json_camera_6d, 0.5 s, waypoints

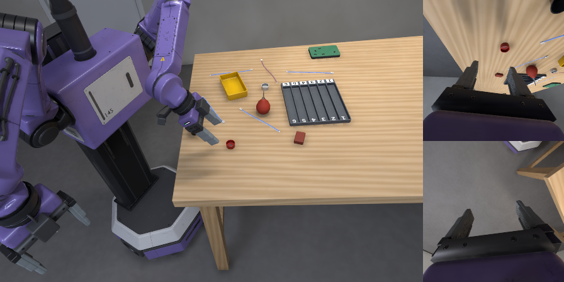R -284 189 532, 12 66 74, 53 -67 52, 94. L 8 -31 837, 62 51 59, 11 -80 58, 65. Base. Camera 719, -12 -66 -74
{"right": {"position": [-0.284, 0.189, 0.532], "rotation": [-0.837, -0.335, 0.432, 0.534, -0.669, 0.516], "gripper": 0.094}, "left": {"position": [0.008, -0.031, 0.837], "rotation": [-0.779, 0.297, 0.553, 0.108, -0.804, 0.584], "gripper": 0.065}, "base": [0.000, 0.000, 0.000]}

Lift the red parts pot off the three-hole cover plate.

{"right": {"position": [-0.284, 0.189, 0.532], "rotation": [-0.837, -0.334, 0.433, 0.534, -0.669, 0.517], "gripper": 0.094}, "left": {"position": [0.041, -0.014, 0.908], "rotation": [-0.496, 0.661, 0.563, -0.193, -0.716, 0.671], "gripper": 0.065}, "base": [0.000, 0.000, 0.000]}
